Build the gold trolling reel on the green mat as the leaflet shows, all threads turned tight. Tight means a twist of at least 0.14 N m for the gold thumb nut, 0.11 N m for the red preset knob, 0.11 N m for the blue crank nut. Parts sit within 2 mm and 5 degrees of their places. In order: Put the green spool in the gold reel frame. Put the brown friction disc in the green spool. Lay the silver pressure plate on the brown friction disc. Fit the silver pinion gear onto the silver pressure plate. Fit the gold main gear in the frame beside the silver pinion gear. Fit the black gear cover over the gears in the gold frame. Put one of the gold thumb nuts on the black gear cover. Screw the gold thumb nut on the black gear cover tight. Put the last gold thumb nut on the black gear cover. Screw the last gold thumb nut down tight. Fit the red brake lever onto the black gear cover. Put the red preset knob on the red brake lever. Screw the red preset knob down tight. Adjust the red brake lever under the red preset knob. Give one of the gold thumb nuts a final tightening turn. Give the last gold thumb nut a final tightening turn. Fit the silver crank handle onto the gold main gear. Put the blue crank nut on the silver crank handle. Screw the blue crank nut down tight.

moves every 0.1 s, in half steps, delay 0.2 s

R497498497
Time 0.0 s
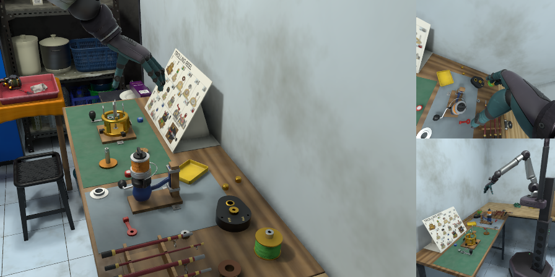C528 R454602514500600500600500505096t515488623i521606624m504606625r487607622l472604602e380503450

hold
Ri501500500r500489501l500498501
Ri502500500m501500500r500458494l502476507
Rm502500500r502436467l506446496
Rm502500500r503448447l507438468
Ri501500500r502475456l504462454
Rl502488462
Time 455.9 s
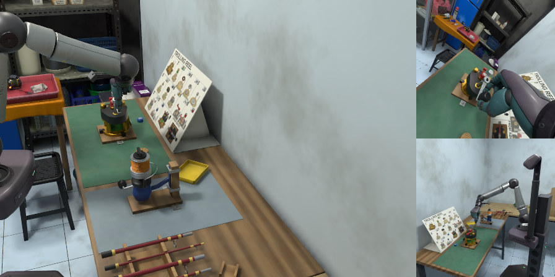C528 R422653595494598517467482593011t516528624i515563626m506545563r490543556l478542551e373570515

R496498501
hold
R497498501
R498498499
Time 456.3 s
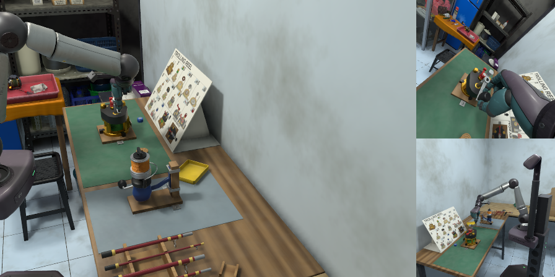C528 R421653596494598517467482593011t516528624i515563626m506545563r490543556l478542551e373570515

R496500499
hold
hold
R499500497
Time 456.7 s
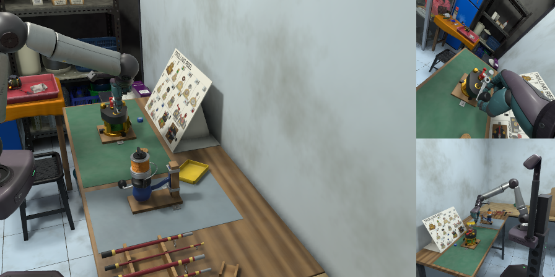C528 R421653596494598517467482593011t516528624i515563626m506545563r490543556l478542551e373570515

hold
hold
R499500497t500517495
hold
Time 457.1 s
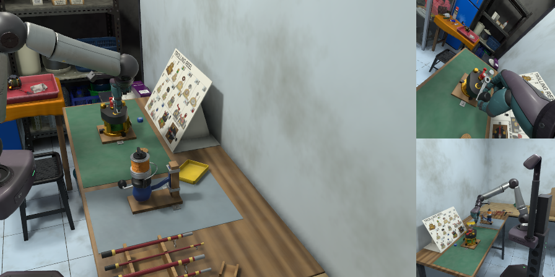C528 R421653596494598517467482593011t516528624i515563626m506545563r490543556l478542551e373571515

hold
hold
hold
R499490497
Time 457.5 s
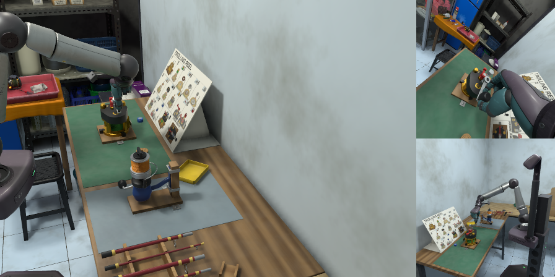C528 R421653596494598517467482593011t515528624i515563626m506545563r490543556l478542551e373571515

R499482497
hold
hold
hold
hold
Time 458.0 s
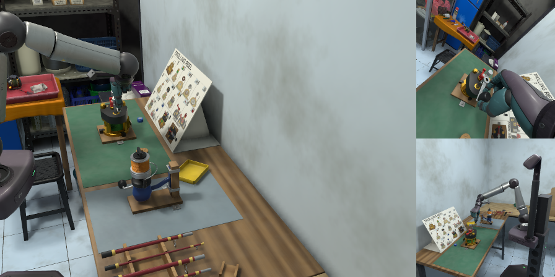C528 R421652596494598517467482593011t515528624i515563626m506545563r490543556l478542551e373570515

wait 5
R499500497501496498500
R501502498499494497500
R501504498499494497500
R499506497
R497508497
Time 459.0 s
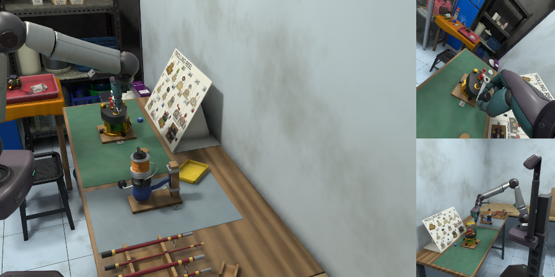C528 R422652596494599516464483592011t515528624i515563626m506545563r490543556l478542551e374571515

R497506497
R498504499
hold
hold
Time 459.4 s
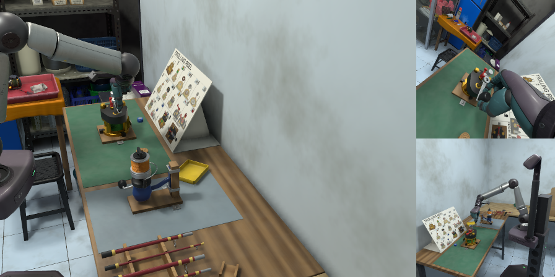C528 R422653596494599516464483592011t515528624i515563626m506545563r490543556l478542551e374571515

R497498501
hold
R496498501
hold
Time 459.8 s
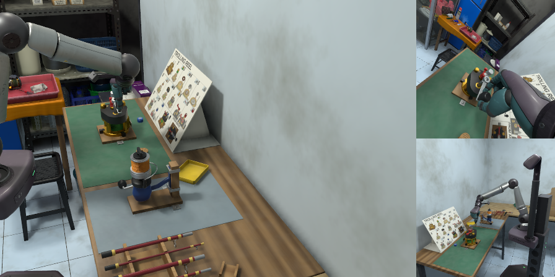C528 R422654596494599516464483592011t515528624i515563626m506545563r490543556l478542551e374571515

R498498499
R498498499
R496498499
hold
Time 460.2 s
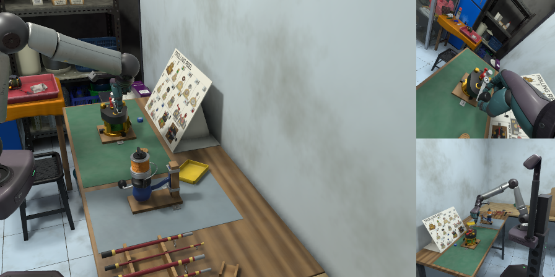C528 R422653596494599516464483592011t515528624i515563626m506545563r490543556l478542551e374571515

R496498499
R498500499
R501500498
hold
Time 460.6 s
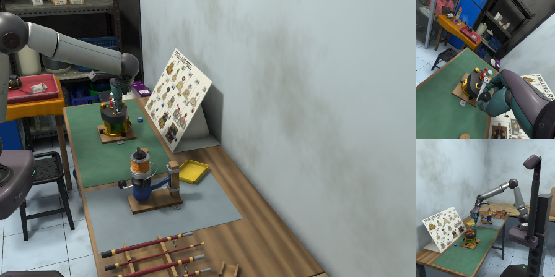C528 R421653596495599516464483592011t515528624i515563626m506545563r490543556l478542551e374571515

R499500497
hold
hold
hold
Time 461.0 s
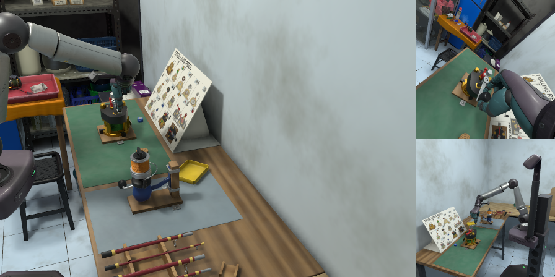C528 R422654596494599516464483592011t515528624i515563626m506545563r490543556l478542551e374571515

hold
hold
hold
hold
